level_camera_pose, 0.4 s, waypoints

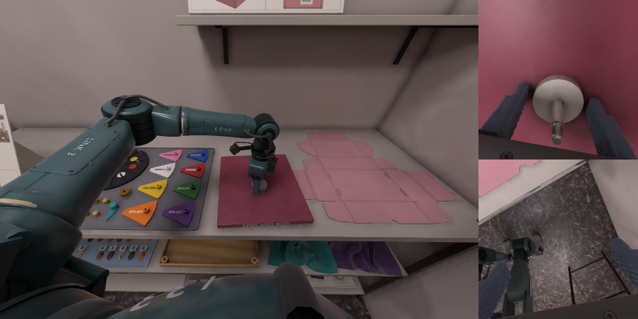R 471 247 118, 0 100 0, 96 0 -27, 110. L 70 411 366, 2 100 -1, 41 0 91, 64. Base. Head 16 40. Camera 1299, 0 64 77, 100 0 0
R618562279500600500596500473110 L518603342502600499541500591064 B500500500 E500500

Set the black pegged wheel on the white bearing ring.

L480596349502600500541500591064
